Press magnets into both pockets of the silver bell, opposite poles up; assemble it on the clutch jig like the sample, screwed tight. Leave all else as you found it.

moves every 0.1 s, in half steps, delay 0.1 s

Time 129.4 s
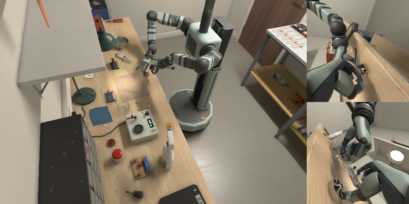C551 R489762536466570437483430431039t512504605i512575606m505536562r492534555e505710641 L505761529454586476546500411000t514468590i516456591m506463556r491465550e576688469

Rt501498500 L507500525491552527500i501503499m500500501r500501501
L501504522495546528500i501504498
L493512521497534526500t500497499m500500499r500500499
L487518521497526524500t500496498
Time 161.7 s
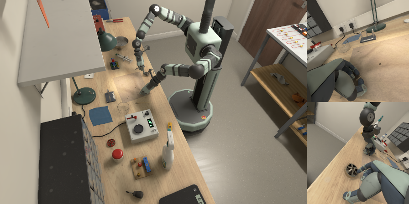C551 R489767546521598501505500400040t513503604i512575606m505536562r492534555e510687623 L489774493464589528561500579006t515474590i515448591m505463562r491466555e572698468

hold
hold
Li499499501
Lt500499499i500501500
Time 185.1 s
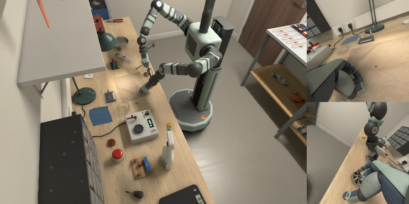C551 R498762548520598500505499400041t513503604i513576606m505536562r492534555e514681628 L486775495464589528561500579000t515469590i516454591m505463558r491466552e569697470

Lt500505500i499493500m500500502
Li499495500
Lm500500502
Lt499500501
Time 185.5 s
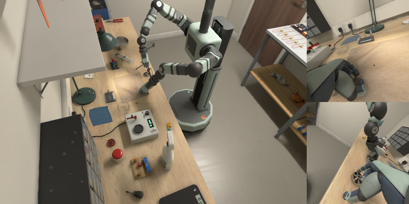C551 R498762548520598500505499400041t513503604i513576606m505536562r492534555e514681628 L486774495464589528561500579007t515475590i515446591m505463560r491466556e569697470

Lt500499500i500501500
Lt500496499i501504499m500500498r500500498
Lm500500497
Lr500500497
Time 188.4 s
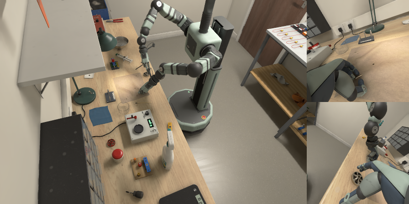C551 R498762548521598500505499400081t513490603i519587605m505588606r492534555e514681628 L486774495464589528561500579006t514474590i515447592m505464563r491466556e569697470

Rt500511501i501492500m500497500 L502482500
Rt500507501i501497499 L506468497497506496500
Rt500501500i500505499m500497500 L519436490488522486500
Rt500494499i500504500m500499500 L536416482482536482500
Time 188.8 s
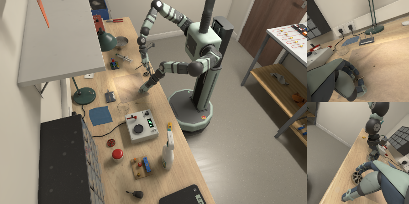C551 R498762548521598500505499400064t513501606i520577606m505579605r492534555e514681628 L486770494466590528563500578006t514474590i515447592m505464563r491466556e570694470

Rt500497499i500498500m500498500 L555422474482542484500
Rt500501499i500496500 L570442468482542486500
L583460464481542488500
R498498498500508502500t500503500 L589470460483542490500e595518461
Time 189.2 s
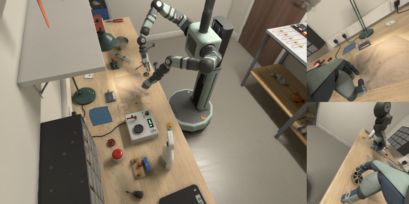C551 R498762548521598500505499400067t513498605i520578606m505577605r492534555e514681628 L498755489484596522582501557006t514474590i515447592m505464563r491466556e586686466

R497498492501530506500m500498500 L592474459483542490500e597532463
R495496487501548510500t500506501i500497500m500496500r500500499 L594474459483544492500
R496496485503552510500t500501500i500499500m500500499r500500501 L595472461481544494500
R496494485503554510500t500502500m500499500r500500501 L595474463480544496500
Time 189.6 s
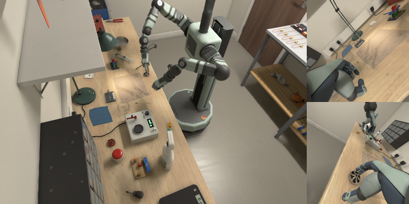C551 R497762546516599497485499401062t513502605i520577606m505575605r492534555e515679628 L518749478496599512596500527006t514474590i515447592m505464563r491466556e608692458

R496496485505554511500t500499499i500501500m500502500r500500501 L595480467484546498500
R495496487505548511500 L584488474490542499500
R497496490503532506500 L558494483494530499500
R497498496502518504500 L535498492498518500500
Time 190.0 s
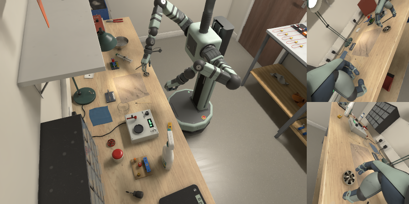C551 R496761542507600495448500414061t513503605i520576606m505576605r492534556e520673622 L539745471499600501600501495006t514474590i515447592m505464563r491466556e626708455

R496498500502514502500 L526498499498514500500
R498498500502514502500 L526498499498514498500
R500498498502514502500 L529498495500514498500
R502498496502514502500 L529498495500514500500
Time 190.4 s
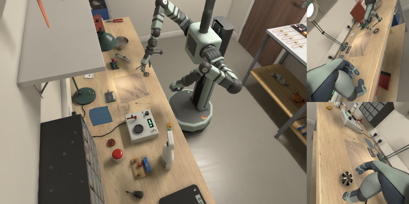C551 R495761541504600496437500422061t513502604i520576606m505576605r492534556e522671617 L546745469500600500598500482006t514474590i515447592m505464563r491466556e629715455

R500498496502514502500 L529498495500512500500e512518501
R498498498502512502500 L529500495500512500500e514512504
R498500500502512502500 L525500497500512500500e516504504
R500500500502510502500 L522498499498510498500e516494504
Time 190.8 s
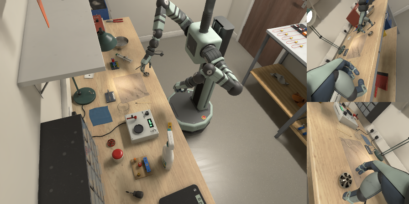C551 R494761540503600497430500429061t513502604i520576606m505576605r492534556e523670613 L552745467499600500596501472006t514474590i515447592m505464563r491466556e632719456

R500496498500510502500e503500488 L522496499498510500500e523484507
R500498498500510500500 L524498499500510500500e523490509
R500498500502510500500 L527498497500512500500e521494509
R500498500502512502500 L523498497500512500500e517494506
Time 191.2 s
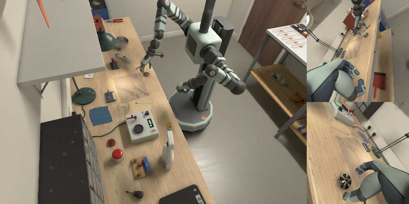C551 R494761539502600498424500435061t513502604i520576606m505576605r492534556e524670610 L556745466500600500594500465006t514474590i515447592m505464563r491466556e637718457

R500498498502512502500 L520498498500510500500e513494506
R500498498502510502500 L522500499500510500500e513496508
R500498498502510502500 L522498499500510500500e513494508
R502498500502508500500 L543500495500520500500e526486515
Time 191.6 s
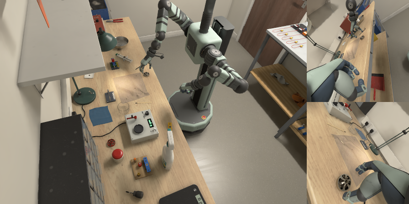C551 R494760538500600499419500441061t513502604i520576606m505576605r492534556e526669607 L561745465499600500590501457006t514474590i515447592m505464563r491466556e641717459

L574500489500536500500e545464528
L595500483500548500500e548442534
L603500482500552500500e542422539
L584500486500542500500e526424535
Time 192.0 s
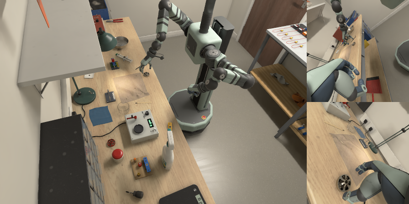C551 R494760538500600500417500444061t513502604i520576606m505576605r492534556e527669605 L575745462499600500577501436006t514474590i515447592m505464563r491466556e650709464

L541498495498522500500
L510500501
L502500502500502498500
L502500502
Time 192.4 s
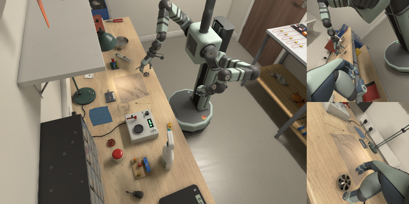C551 R494760538500600500417500444061t513502604i520576606m505576605r492534556e527669605 L586745460499600500563500422006t514474590i515447592m505464563r491466556e653700469

L502500502500500500500
hold
L502498504
R500506502
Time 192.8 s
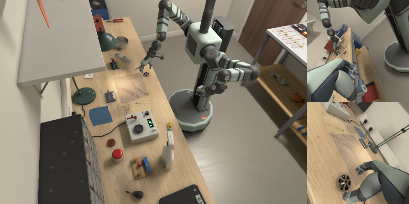C551 R494760538500600500417500444061t513502604i520576606m505576605r492534556e527669605 L586746460500600500563500422006t514474590i515447592m505464563r491466556e653699469

R502522500
R504532500
R504530500
R504524500498500502500
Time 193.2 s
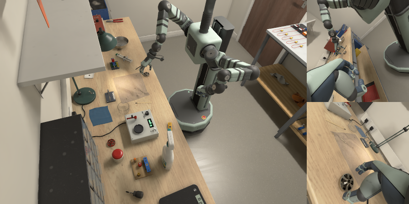C551 R494765538500600500417500444061t513502604i520576606m505576605r492534556e526671603 L586746460500600500563500422006t514474590i515447592m505464563r491466556e653699469

R502522502
R502516504
hold
R502500502
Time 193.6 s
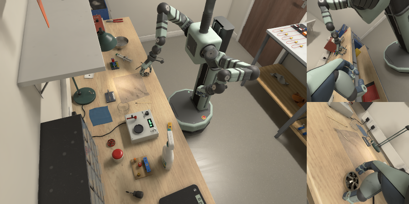C551 R494769537499600500417499444061t513502604i520576606m505576605r492534556e524674601 L586746460500600500563500422006t514474590i515447592m505464563r491466556e653699469

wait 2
R502500502
R502502502
R502504502
R502504502
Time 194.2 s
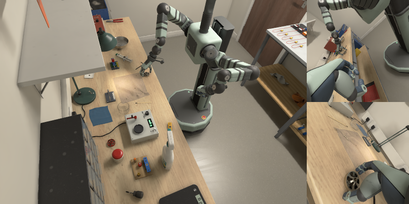C551 R494770537499600500417499444061t513502604i520576606m505576605r492534556e524674601 L586746460500600500563500422006t514474590i515447592m505464563r491466556e653699469

R500504502
R500504502
R502504502
R502504502
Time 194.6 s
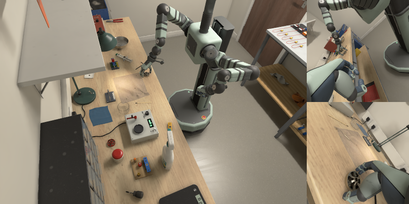C551 R494771537499600499417499444061t513502604i520576606m505576605r492534556e524675601 L586746460500600500563500422006t514474590i515447592m505464563r491466556e653699469

R502498502
hold
hold
hold
hold
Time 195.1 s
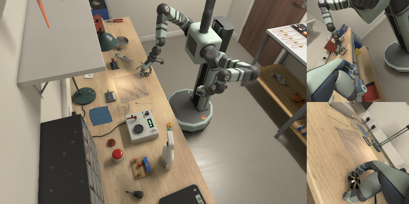C551 R494771537499600500417499444061t513502604i520576606m505577605r492534556e524675601 L586746460500600500563500422006t514474590i515447592m505464563r491466556e653699469

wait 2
R502496504t500503500m500498500
Rt500506500i500496500m500495500
Rt500506500
Rt500506500m500495500
Rt500505500i500496500m500495500
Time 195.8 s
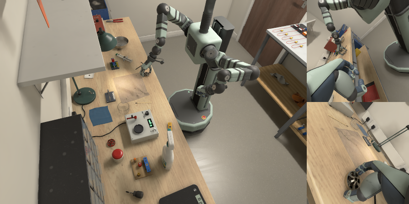C551 R494771538499600500417499444054t513507604i520573606m505573605r492534556e524675601 L586746460500600500563500422006t514474590i515447592m505464563r491466556e653699469

Rt500505500i500496500m500495500
Rt500504500i500496500m500495500
Rt500499500i500496500m500495500
Ri500496500m500501500
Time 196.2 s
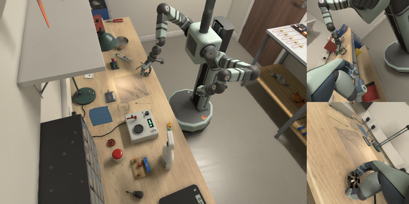C551 R494771537499600500417499444045t513511604i520569606m505568605r492534556e524675601 L586746460500600500563500422006t514474590i515447592m505464563r491466556e653699469

Ri500495500m500501500
Rt500502500i500500499m500499500
Rt500510499i500497499m500494499r500500499
Rt501517498i499494499m500491498r500500497
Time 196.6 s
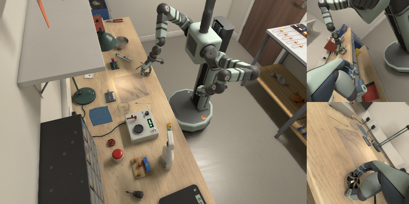C551 R494771537499600500417499444046t513509604i520566606m505568605r492534556e524675601 L586746460500600500563500422006t514474590i515447592m505464563r491466556e653699469

Rt501520497i499491499m500490497
hold
Rt501519497i499490499m500490498r500500498
Rr500500498
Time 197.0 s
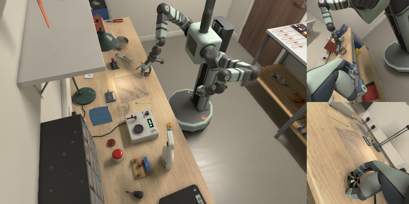C551 R494771538499600500417499444042t513512604i520567605m505566605r492534553e524675601 L586746460500600500563500422006t514474590i515447592m505464563r491466556e653699469

Rr500500498
hold
R500494500r500500498
R496478498
R491458495
R481440490r500501498
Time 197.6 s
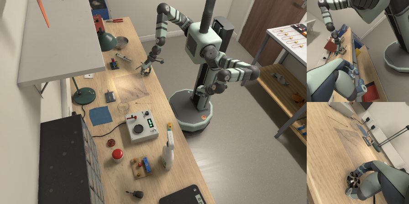C551 R494769537500600500417499444042t513511604i520566605m505565605r492534550e525674601 L586746460500600500563500422006t514474590i515447592m505464563r491466556e653699469

R472432483
R461438475
R450450466
R439464458500500498500r500501499
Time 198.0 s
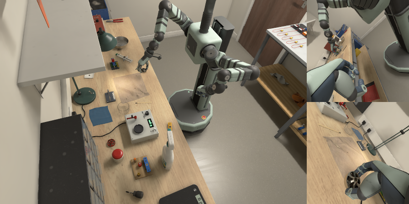C551 R487756533499600499417499444042t513511604i520566605m505565605r492535548e527670603 L586746460500600500563500422006t514474590i515447592m505464563r491466556e653699469

R431476453
R429480451
R435482456
R463486473
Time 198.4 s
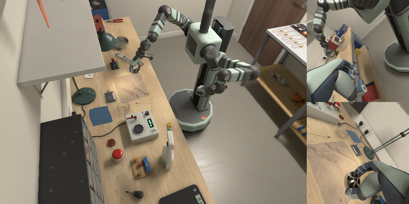C551 R473750523501600500417501444042t513511604i520566605m505565605r492536547e526677594 L586746460500600500563500422006t514474590i515447592m505464563r491466556e653699469

R489492493
hold
hold
hold
